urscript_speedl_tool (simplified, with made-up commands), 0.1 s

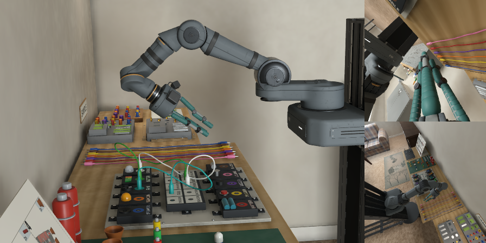R 64 405 1727, 78 61 10, -61 79 -7, 24. Camera 515, -1 21 98, 100 3 0

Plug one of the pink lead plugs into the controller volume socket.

speedl(in_tool([-0.031, 0.075, 0.139, 0.61, 0.11, 0.08]), a=5)
rq_move(208)
